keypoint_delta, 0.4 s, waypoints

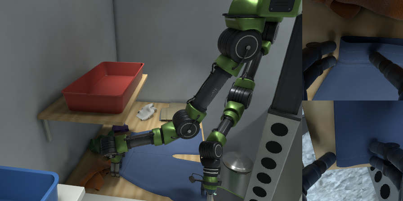R 243 779 625, 1 100 7, 9 -7 99, 45, tips 0 -32 145, 12 30 146, -12 30 146. L -169 778 800, 1 100 7, 15 -7 99, 44, tips 0 31 145, 12 -30 147, -12 -30 147. Base. Camera 806, 0 43 90, 100 0 0

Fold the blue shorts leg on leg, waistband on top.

R500509498500501496501501504t500501500i500500500m500500500 L500511500500499505499500496t500500500i500500500m500500500 B500500500
